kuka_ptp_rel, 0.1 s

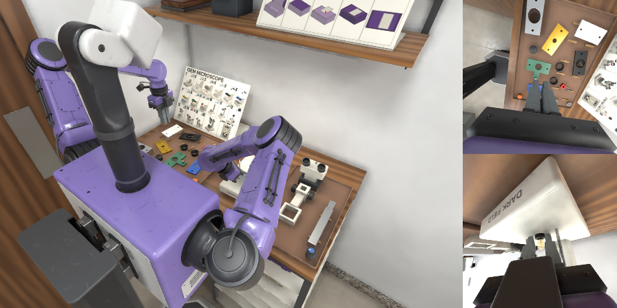R joints 112 -9 51 96 -80 -88 -19, 498 13 68, 60 -31 -74, 45 89 -1, 22. L joints 169 42 -1 109 -25 -77 -51, 450 390 222, 0 0 -100, 100 8 0, 8. Torso joints 824. Base. Camera -131 -387 812, 62 46 -64, 59 -80 0

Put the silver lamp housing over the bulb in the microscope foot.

R: PTP_REL {A1 0.98, A2 -0.14, A3 0.60, A4 0.87, A5 1.02, A6 -0.54, A7 0.50}
L: GRIP(8.8)
